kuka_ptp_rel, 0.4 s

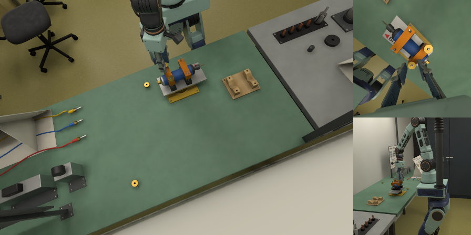R joints 16 8 -10 130 2 42 95, 342 -148 147, 0 0 -100, 84 -54 0, 36. Torso joints 389. Base. Camera 832 -214 789, -37 4 -93, 36 93 -11

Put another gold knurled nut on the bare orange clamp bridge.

PTP_REL {A1 0.69, A2 -2.79, A3 0.17, A4 -1.87, A5 -0.89, A6 4.62, A7 -7.32}
GRIP(41.6)
